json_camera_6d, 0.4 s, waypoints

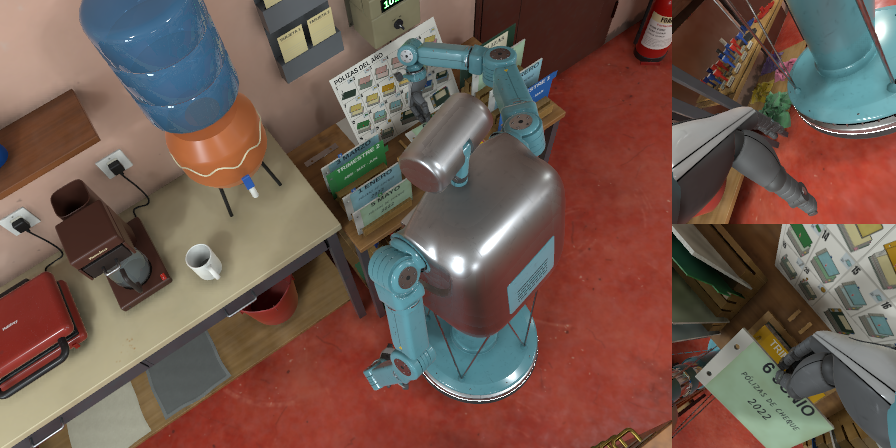R 304 -337 1795, 55 83 -9, -21 24 95, 0, tips 19 54 118, 22 66 128, 4 65 128. L 190 495 1911, 14 59 80, -20 80 -56, 96, tips 15 12 123, 21 -106 124, 4 -106 125. Base. Camera 2327, -17 -47 -87
{"right": {"position": [0.304, -0.337, 1.795], "rotation": [-0.808, 0.506, -0.304, -0.208, 0.239, 0.949], "gripper": 0.000, "thumb": [0.019, 0.054, 0.118], "index": [0.022, 0.066, 0.128], "middle": [0.004, 0.065, 0.128]}, "left": {"position": [0.190, 0.495, 1.911], "rotation": [0.970, 0.081, -0.231, -0.200, 0.804, -0.559], "gripper": 0.096, "thumb": [0.015, 0.012, 0.123], "index": [0.021, -0.106, 0.124], "middle": [0.004, -0.106, 0.125]}, "base": [0.000, 0.000, 0.000]}

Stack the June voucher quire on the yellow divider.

{"right": {"position": [0.305, -0.331, 1.805], "rotation": [-0.798, 0.561, -0.220, -0.146, 0.175, 0.974], "gripper": 0.000, "thumb": [0.020, 0.066, 0.111], "index": [0.021, 0.057, 0.125], "middle": [0.004, 0.060, 0.127]}, "left": {"position": [0.190, 0.495, 1.912], "rotation": [0.970, 0.080, -0.231, -0.200, 0.805, -0.559], "gripper": 0.096, "thumb": [0.015, 0.012, 0.123], "index": [0.021, -0.106, 0.124], "middle": [0.004, -0.106, 0.125]}, "base": [0.000, 0.000, 0.000]}
